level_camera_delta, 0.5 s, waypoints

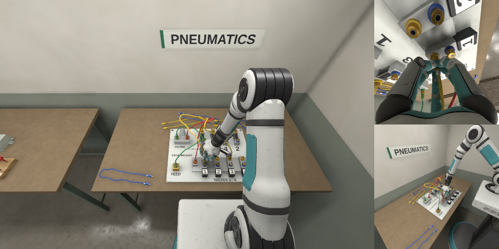R 109 851 456, -30 95 -2, -94 -30 -18, 7, tips 0 -9 145, 10 -2 146, 8 9 146, -9 9 146, -10 -3 146. Base. Camera 934, 0 77 64, 100 0 0

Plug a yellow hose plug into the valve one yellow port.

R497517498500500500542t500535467i455514446m471461447r530461446l545515446 B500500500
